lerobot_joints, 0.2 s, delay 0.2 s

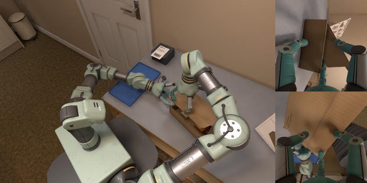R joints 114 16 -93 90 -101 118 36, 453 -30 212, -9 0 -100, -100 2 9, 76, tips 0 -46 147, 40 23 147, -40 22 147. L joints 58 55 -74 118 -108 14 21, 515 74 74, 46 -85 -24, 55 6 83, 82, tips 0 48 146, 42 -25 147, -47 -17 146. Torso joints 245. Base. Camera 62 -367 978, 27 55 -79, 79 -59 -14
{"right_j1.pos": 114.2, "right_j2.pos": 16.2, "right_j3.pos": -92.6, "right_j4.pos": 89.8, "right_j5.pos": -101.3, "right_j6.pos": 117.6, "right_j7.pos": 36.3, "right_grip.pos": 54, "right_thumb_x.pos": 0.0, "right_thumb_y.pos": -46.5, "right_thumb_z.pos": 146.5, "right_index_x.pos": 40.1, "right_index_y.pos": 22.8, "right_index_z.pos": 146.5, "right_middle_x.pos": -39.9, "right_middle_y.pos": 22.3, "right_middle_z.pos": 146.7, "left_j1.pos": 57.6, "left_j2.pos": 55.3, "left_j3.pos": -74.5, "left_j4.pos": 117.6, "left_j5.pos": -108.4, "left_j6.pos": 13.9, "left_j7.pos": 20.6, "left_grip.pos": 58, "left_thumb_x.pos": 0.0, "left_thumb_y.pos": 48.3, "left_thumb_z.pos": 146.5, "left_index_x.pos": 42.4, "left_index_y.pos": -24.8, "left_index_z.pos": 146.9, "left_middle_x.pos": -46.5, "left_middle_y.pos": -16.7, "left_middle_z.pos": 146.2, "t1.pos": 245.3, "forward.pos": 0.0, "left.pos": 0.0, "turn_left.pos": 0.0}

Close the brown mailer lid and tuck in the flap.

{"right_j1.pos": 110.9, "right_j2.pos": 11.8, "right_j3.pos": -98.9, "right_j4.pos": 73.9, "right_j5.pos": -93.4, "right_j6.pos": 128.9, "right_j7.pos": 18.7, "right_grip.pos": 55, "right_thumb_x.pos": 0.0, "right_thumb_y.pos": -46.3, "right_thumb_z.pos": 146.5, "right_index_x.pos": 40.7, "right_index_y.pos": 23.7, "right_index_z.pos": 147.1, "right_middle_x.pos": -40.0, "right_middle_y.pos": 24.3, "right_middle_z.pos": 146.8, "left_j1.pos": 57.0, "left_j2.pos": 55.1, "left_j3.pos": -74.3, "left_j4.pos": 117.3, "left_j5.pos": -109.9, "left_j6.pos": 13.9, "left_j7.pos": 20.9, "left_grip.pos": 57, "left_thumb_x.pos": 0.0, "left_thumb_y.pos": 48.4, "left_thumb_z.pos": 146.3, "left_index_x.pos": 43.2, "left_index_y.pos": -24.9, "left_index_z.pos": 146.4, "left_middle_x.pos": -40.0, "left_middle_y.pos": -27.0, "left_middle_z.pos": 146.9, "t1.pos": 245.1, "forward.pos": 0.0, "left.pos": -0.2, "turn_left.pos": 0.0}
